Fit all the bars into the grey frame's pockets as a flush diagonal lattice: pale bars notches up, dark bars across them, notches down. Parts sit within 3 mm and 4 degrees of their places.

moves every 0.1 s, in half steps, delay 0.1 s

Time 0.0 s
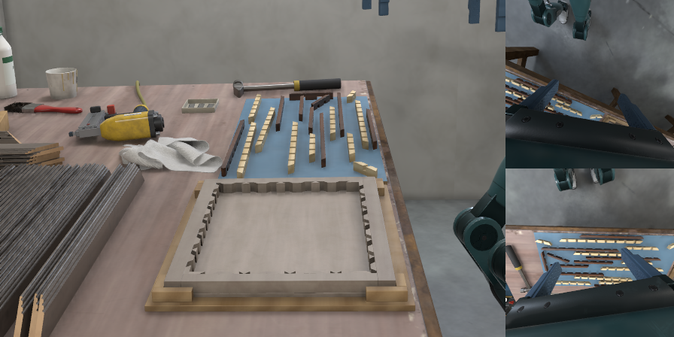C518 R566563728501600500519500402110e588517799 L612564667500600499519499402110e672497622

hold
B503502498
B511506493
B523511487
B534516481
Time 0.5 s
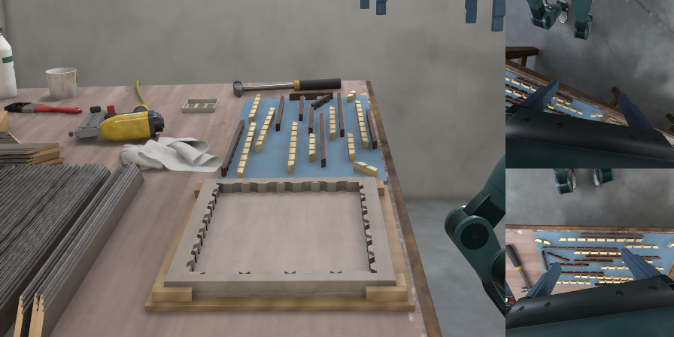C518 R564562727501600500517500402110e587517799 L609564666499600499518499402110e669497620

B543520476
B550523471
B555525468
B558526467
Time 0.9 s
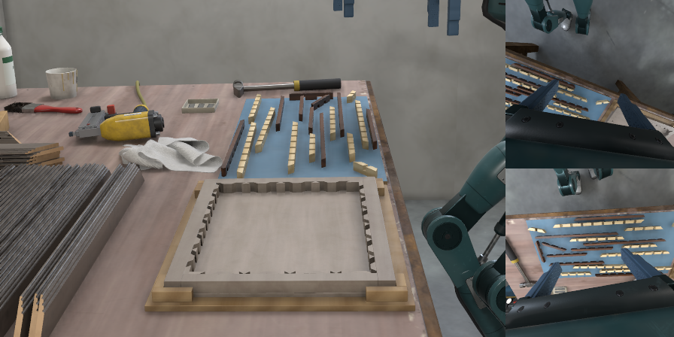C518 R545562725501600500510500400110e575517794 L585564659499600499510499400110e645497611

B558527467
B555526468
B550523471
B543520475
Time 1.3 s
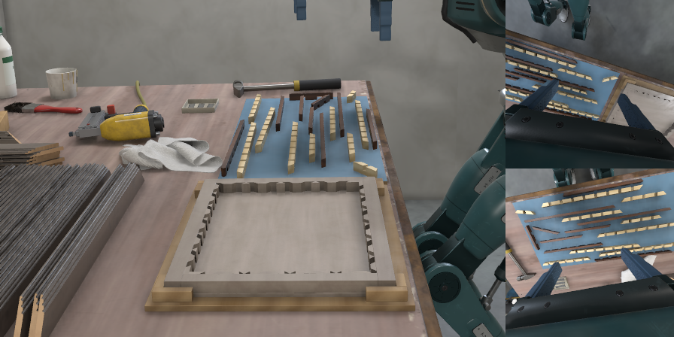C518 R521563723501600500500500400110e558517789 L555565654500600499500499400110e609497600

B535516480
B525512485
B514507492
hold
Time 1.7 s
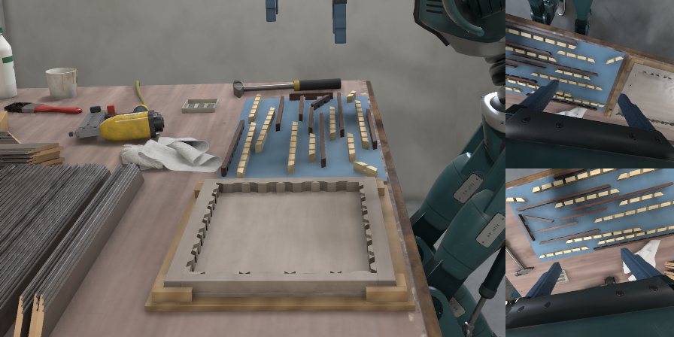C518 R507563723501600500494500400110e547517787 L537565652500600499494499400110e586497595

hold
hold
hold
hold
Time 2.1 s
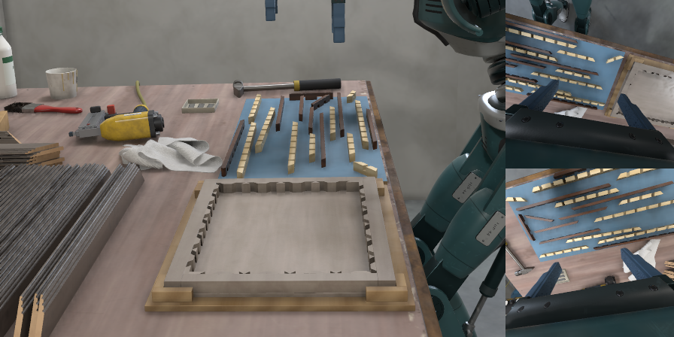C518 R508563723501600500494500400110e546517787 L538564653499600499494499400110e584497594

hold
hold
R497500508500510500460 L501500483
R493500520500524500460 L499500459
R489500534500542500460 L498500426
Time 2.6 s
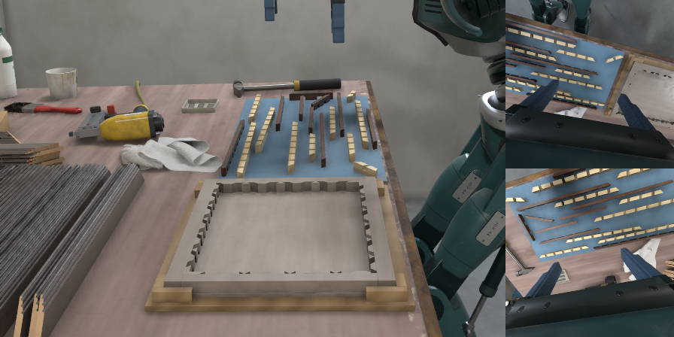C518 R507563724501600500491500400107e546517787 L537564651499600499494499400110e585498593

R487500548500558500460 L499500399
R483500555499566502460 L500502384
R482498557499570502460 L501502380
R481498558500570500460 L499502389500502500500
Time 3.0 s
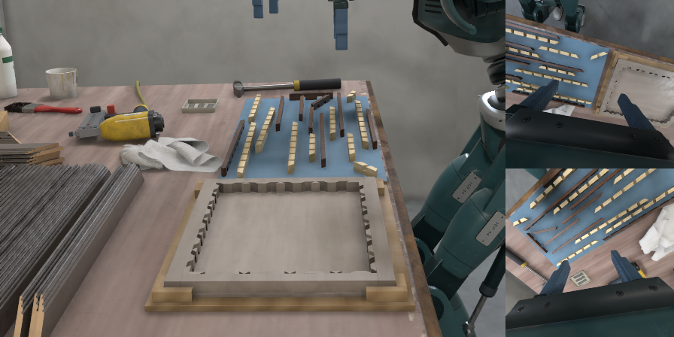C518 R504563733500600499453499412071e549517794 L537564631499600500495500400110e595512582

R481500558500570500460e517492528 L500502404
R482502559500570500500 L499502432
R482504559500570500500 L499500459
R481526558500570500500 L500498480
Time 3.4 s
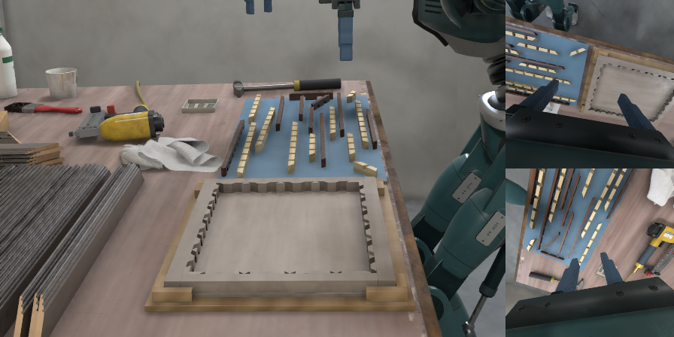C518 R500563748500600499411500454031e553516802 L537565610499600500494500400110e600533575

R482552554502566501500
R485582544502552501500
R490604533500538500500
R494614521500524500500e496542515
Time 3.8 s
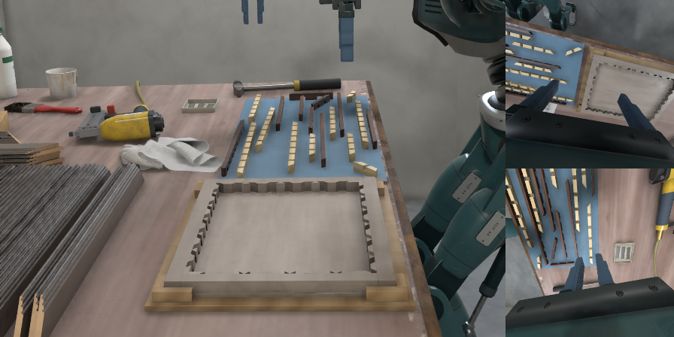C518 R496573757500600500400500493022e554520806 L537564608499600499494499400110e600534575

R496612512500514500500e492542507
R498602506500508500500e490540500
R498588503
R499562502
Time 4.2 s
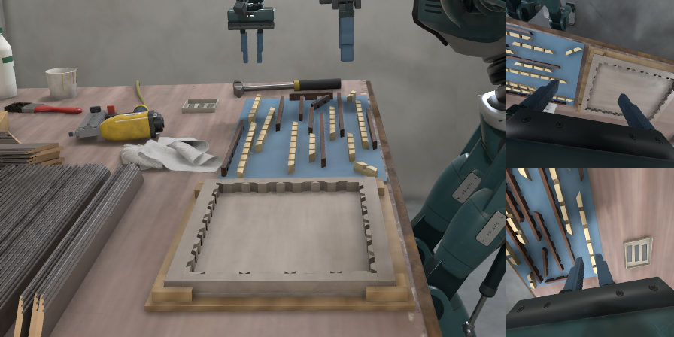C518 R495597761500600500400500507022e552530808 L537564608499600499494499400110e600533575

R500536500
R500526500500502500500
R500524500
R500520500
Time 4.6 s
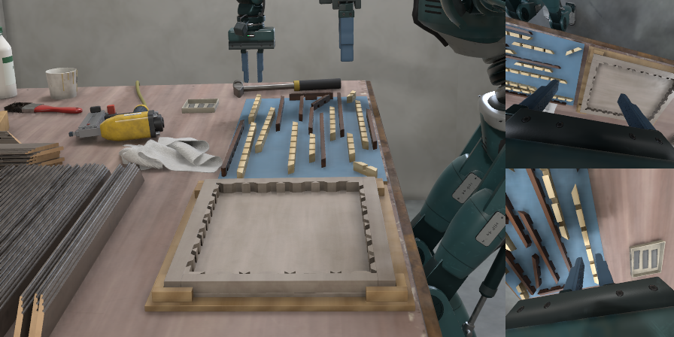C518 R495608761500600500400500508022e551534808 L537564608499600499494499400110e600533575

R500512500
R500508500
hold
R500502500
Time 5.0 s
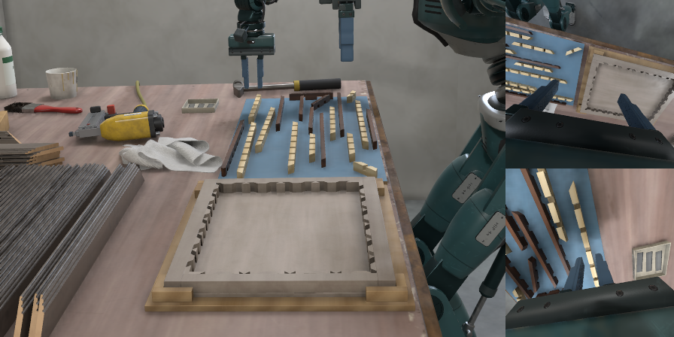C518 R495611761500600500400500508022e551536807 L537564608499600499494499400110e600533575

hold
hold
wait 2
R502510497
R505520494
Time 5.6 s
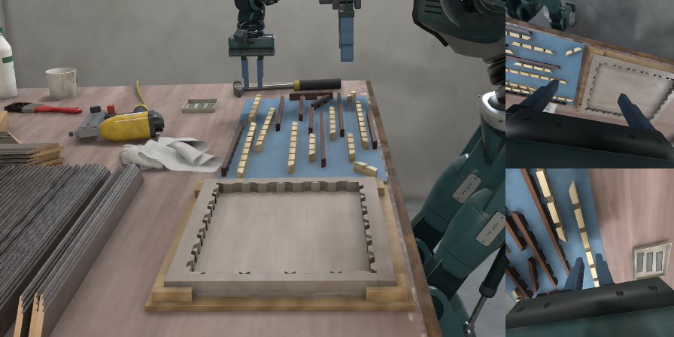C518 R495611761500600500400500508022e551536807 L537564608499600499494499400110e600533575

R505530494
R502538497
R501546498
R500546500
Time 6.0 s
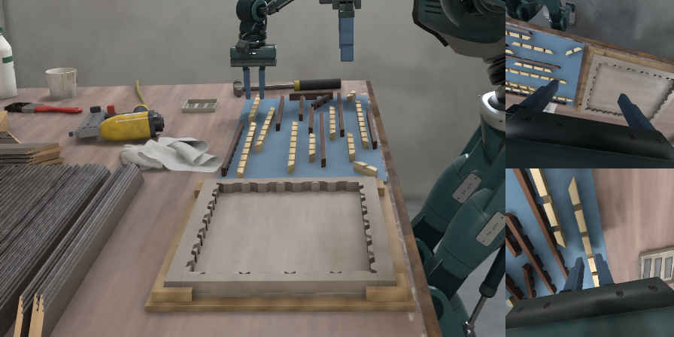C518 R496619760500600500400500508022e550539807 L537564608499600499494499400110e600533575

R500534500
R498520499
hold
R500504500498500499478
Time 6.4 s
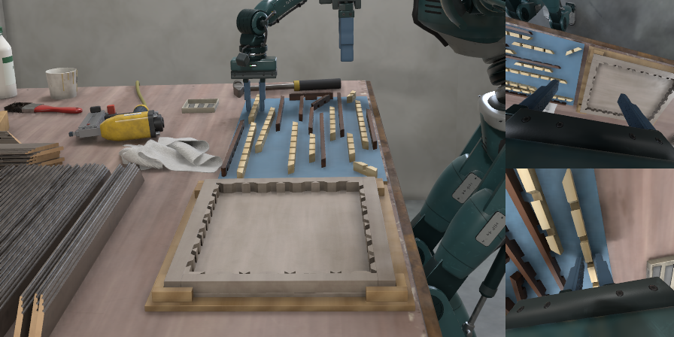C518 R496625759500600500400500508022e549543805 L537564608499600499494499400110e600533575

hold
R500500500500500500500
hold
R500496500
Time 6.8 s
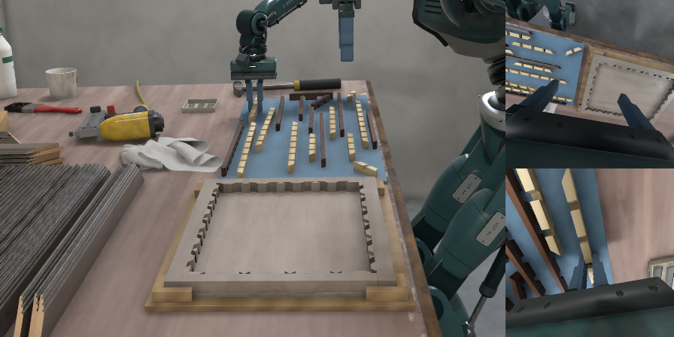C518 R496625759501600499400501508011e549543805 L537564608499600499494499400110e600533575

R500482500
R501462498
R504432491500502500500
R510408480500506503500
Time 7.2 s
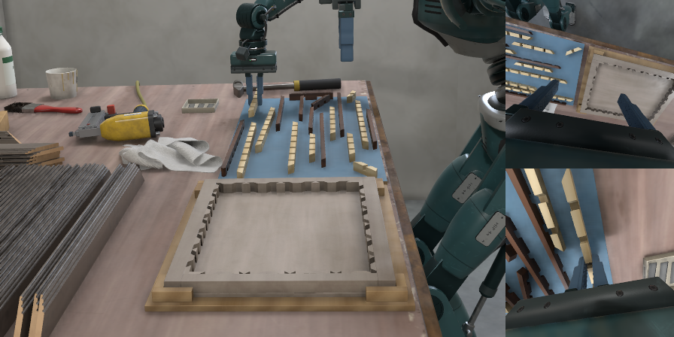C518 R496620759501600499400501508011e550541806 L537564608499600499494499400110e600533575

R521412453500516503500e502448494
R534434425501524506500e493452477
R541460403502528507500
R544482395502532507500
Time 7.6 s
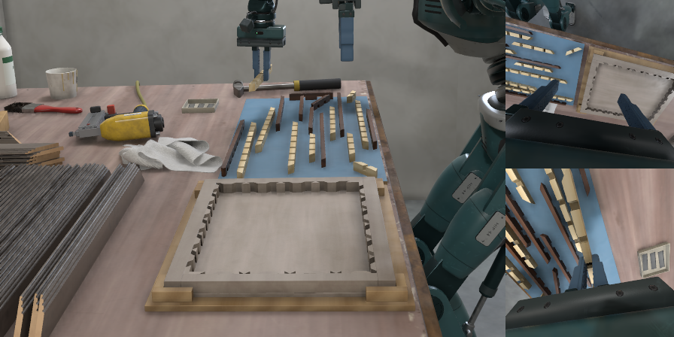C518 R503602744496600501403496524011e549529802 L537564608499600499494499400110e600533575

R547494392502534507500
R548498393501534508500
R548500393501534508500
R547500392502534507500
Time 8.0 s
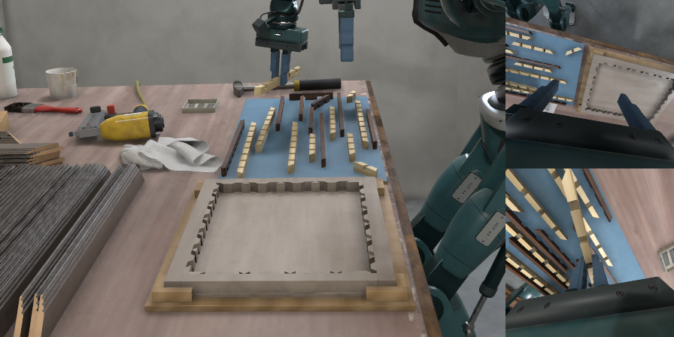C518 R512601724492600504411491545011e545527791 L537564608499600499494499400110e600533575

R547500392502534507500e483486397
R547500395502534507500e491486393
R543500407504530505500
R538500421504526505500
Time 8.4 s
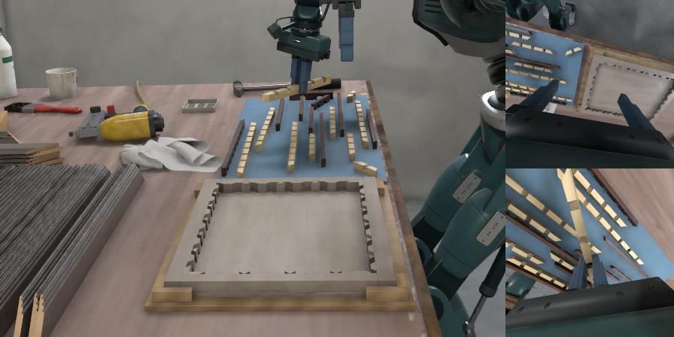C518 R523601701489599510426485565011e541524769 L537565608499600499494499400110e600533575

R528500443502518504500
R517500465502510501500
R506500485500506500500
hold
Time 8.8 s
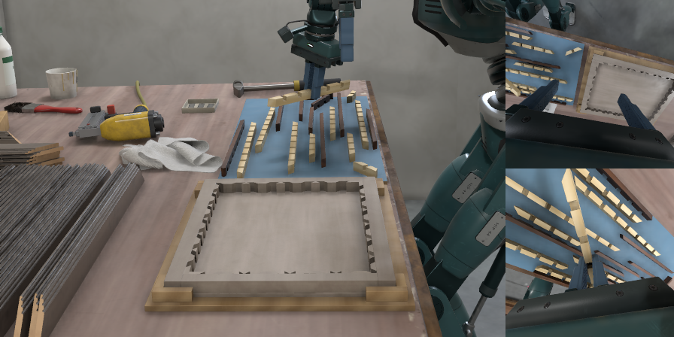C518 R528601690488598513434482573011e542524755 L537564608499600499494499400110e600533575

hold
hold
B500501500
B500503500
B500505500
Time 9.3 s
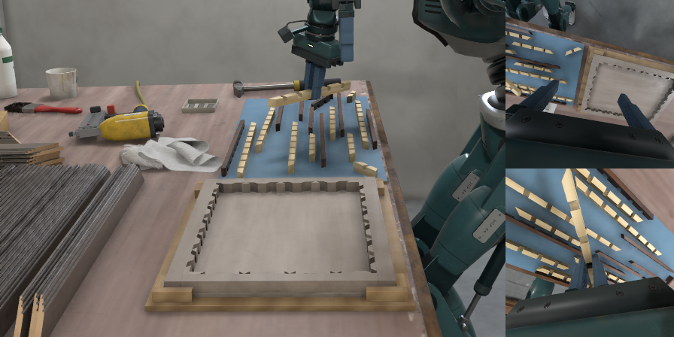C518 R528601690488598513435482574011e542525754 L537564608499600499494499400110e600533575

B500507500
B500510500
B500512500
B500514500
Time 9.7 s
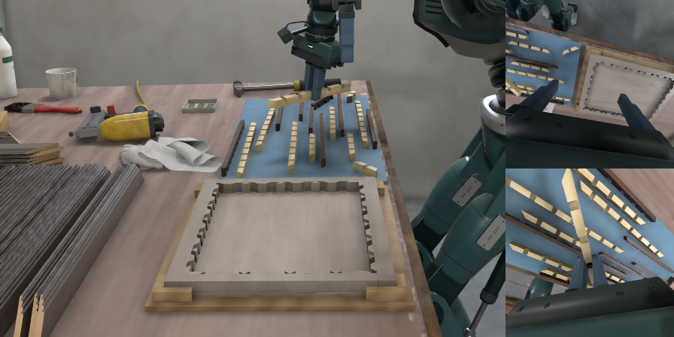C518 R528601686488598513435482574011e542525751 L536564605499600499494499400110e600533572

B500516500
B500518500
B500519500
B500521500
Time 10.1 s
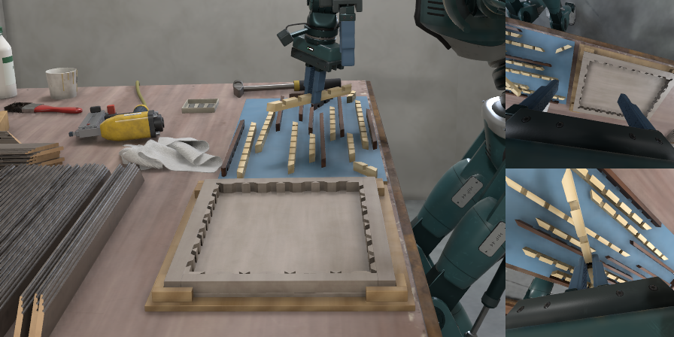C518 R527601679488598513435482574011e541525744 L536564597499600499494499400110e600533565

B500523500
B500525500
B500527500
B500529500
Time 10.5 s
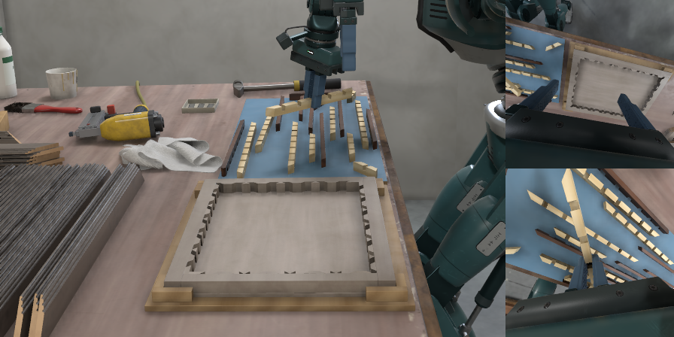C518 R527601669488598513435482574011e541525734 L535564587499600499494499400110e599533555

B500530500
B500531500
B500532500
B500534500
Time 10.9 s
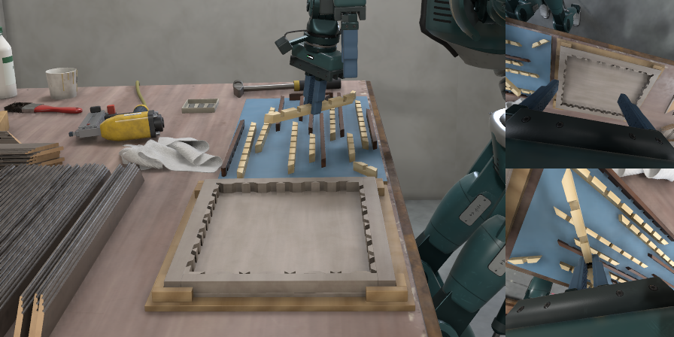C518 R526601655488598513435482574011e540525721 L535564574499600499494499400110e598533542

B500535500
B500536500
B500537500
B500538500
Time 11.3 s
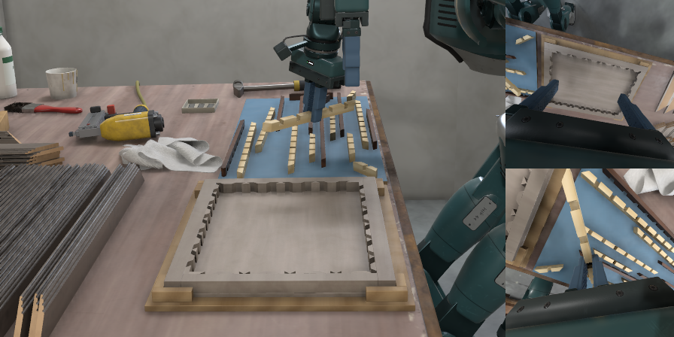C518 R525601640488598513435482574011e539525706 L534564558499600499494499400110e597533527

B500539500
B500539500
B500539500
B500540500
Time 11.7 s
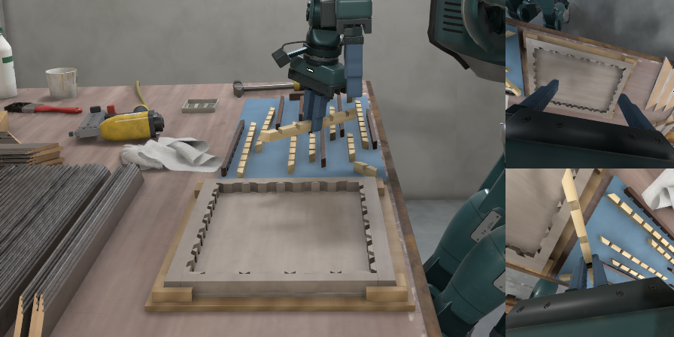C518 R524601623488598513435482574011e538525689 L533564541499600499494499400110e596533510

B500541500
B500540500
B500540500
B500540500
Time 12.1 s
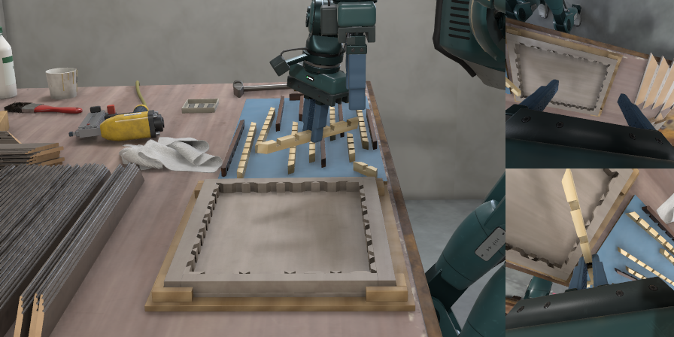C518 R523601605488598513435482574011e537525672 L532564523499600499494499400110e595533493

B500540500
B500540500
B500540500
B500539500
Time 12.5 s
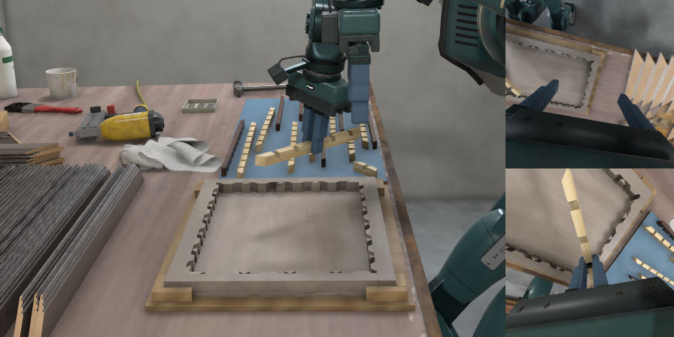C518 R522601588488598513435482574011e536525654 L531564506499600499494499400110e594533475

B500538500
B500537500
B500536500
B500535500
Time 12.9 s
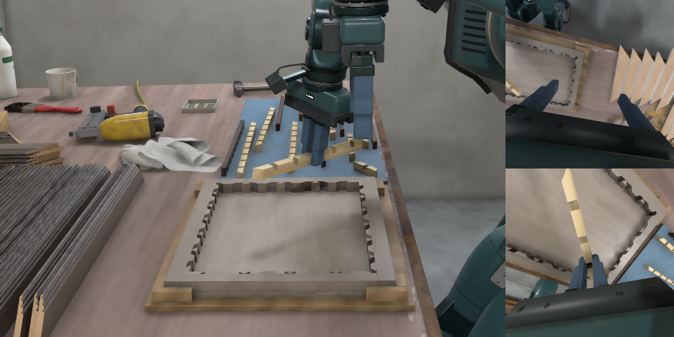C518 R521601571488598513435482574011e535525637 L530564489499600499494499400110e593533458

B500534500
B500533500
B500532500
B500530500
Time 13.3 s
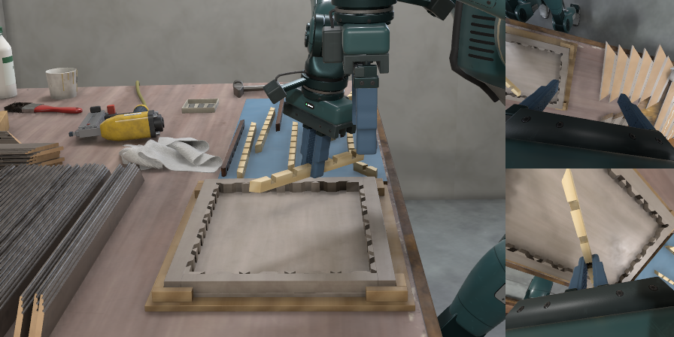C518 R520601556488598513435482574011e534525622 L529564475499600499494499400110e592533443

B500529500
B500527500
B500526500
B500524500
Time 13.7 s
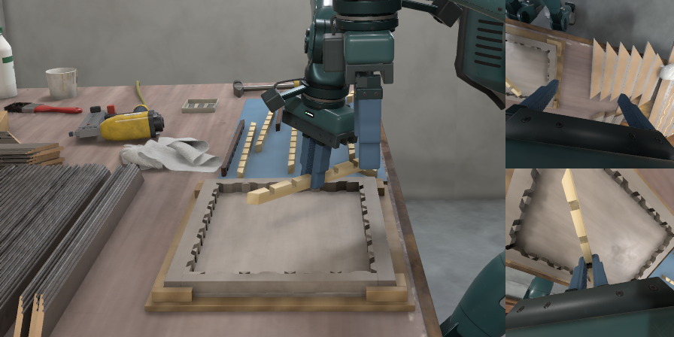C518 R519601544488598513435482574011e533525610 L528564462499600499494499400110e592533431

B500522500
B500520500
B500518500
B500516500
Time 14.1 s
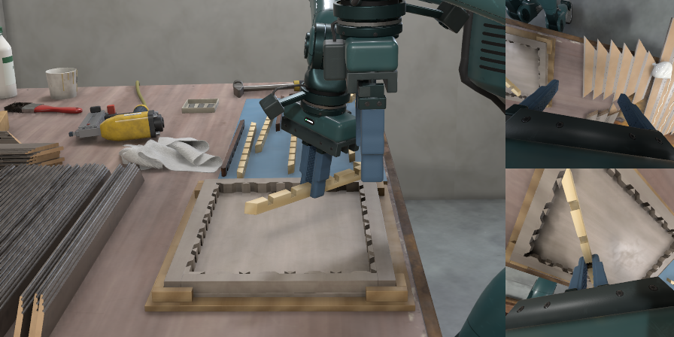C518 R518601534488598513435482574011e532525600 L527564453499600499494499400110e591533421

B501514500
B501513500
B500511500
B499508500
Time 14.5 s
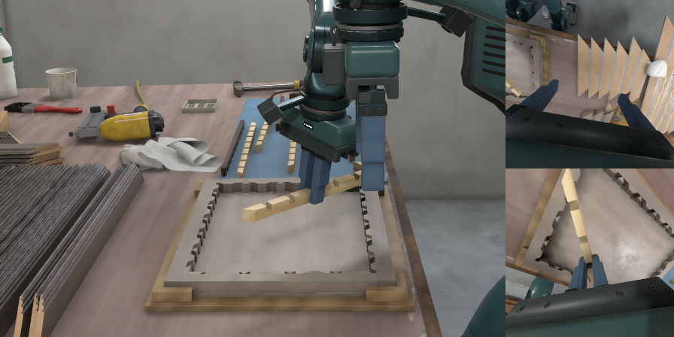C518 R518602528488598513435482574011e532525593 L527564447499600499494499400110e590533414

B500505500
B500503500
hold
hold
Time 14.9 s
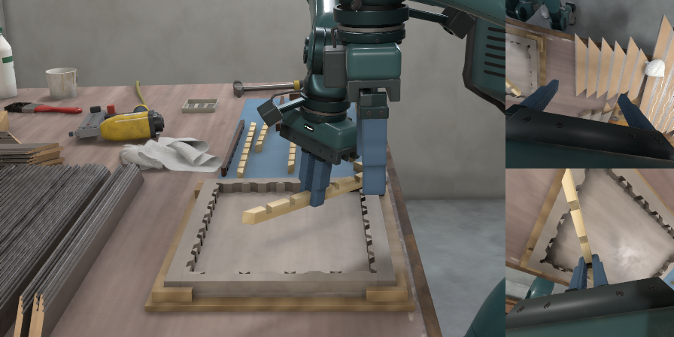C518 R518602526488598513435482574011e532525591 L527565445499600499494499400110e590533412

hold
hold
hold
hold
R500510503
